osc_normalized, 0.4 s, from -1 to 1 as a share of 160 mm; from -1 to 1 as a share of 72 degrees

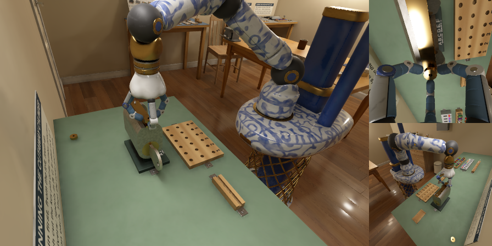R 595 -9 176, -1 0 -100, -76 65 0, 31, tips 0 -24 132, 20 12 132, -20 12 133. Base. Camera 767 443 514, -44 -69 -58, -87 49 7

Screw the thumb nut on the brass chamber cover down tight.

[0.001, 0.004, -0.001, 0.004, 0.000, 0.541, 0.73, 0.000, 0.042, 0.000, -0.036, -0.018, 0.000, 0.033, -0.024, 0.000, 0.000, 0.000, 0.000]
